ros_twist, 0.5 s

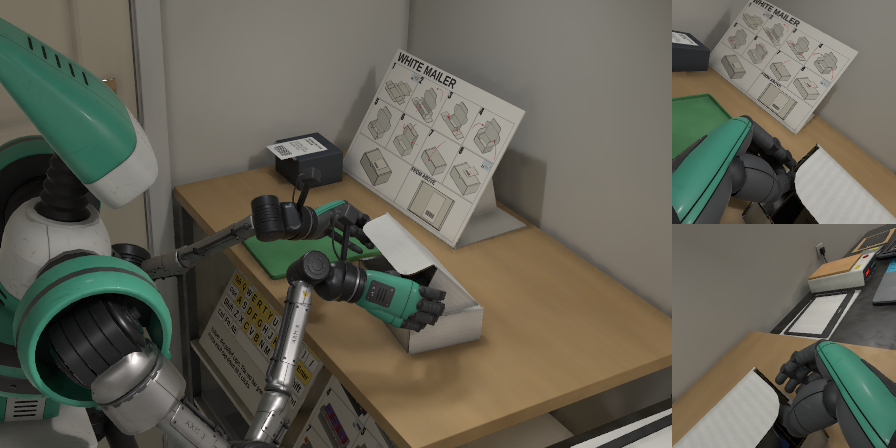R 641 -97 931, 79 38 -48, 43 -90 -1, 20, tips 15 30 124, 22 66 125, 4 64 125, -13 66 121, -27 63 109. L 647 106 929, 76 -45 -47, -51 -86 0, 1, tips 16 -37 125, 22 -53 126, 4 -52 124, -13 -57 121, -28 -50 109. Base. Camera -96 -1323 1834, 37 80 -48, 91 -41 2

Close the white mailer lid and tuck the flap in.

right_twist: {linear: {x: -0.059, y: -0.023, z: 0.012}, angular: {x: -0.10, y: 0.17, z: 0.33}}
right_gripper: {position: 0.034}
right_thumb: {thumb_x: 0.000, thumb_y: -0.015, thumb_z: 0.002}
right_index: {index_x: -0.002, index_y: 0.011, index_z: 0.001}
right_middle: {middle_x: 0.000, middle_y: 0.015, middle_z: 0.002}
right_ring: {ring_x: 0.000, ring_y: 0.016, ring_z: 0.000}
right_little: {little_x: -0.002, little_y: 0.023, little_z: 0.000}
left_twist: {linear: {x: 0.000, y: 0.000, z: 0.000}, angular: {x: 0.00, y: 0.00, z: 0.00}}
left_gripper: {position: 0.000}
left_thumb: {thumb_x: 0.000, thumb_y: 0.000, thumb_z: 0.000}
left_index: {index_x: 0.000, index_y: 0.000, index_z: 0.000}
left_middle: {middle_x: 0.000, middle_y: 0.000, middle_z: 0.000}
left_ring: {ring_x: 0.000, ring_y: 0.000, ring_z: 0.000}
left_little: {little_x: 0.000, little_y: 0.000, little_z: 0.000}
cmd_vel: {linear: {x: 0.000, y: 0.000}, angular: {z: 0.000}}
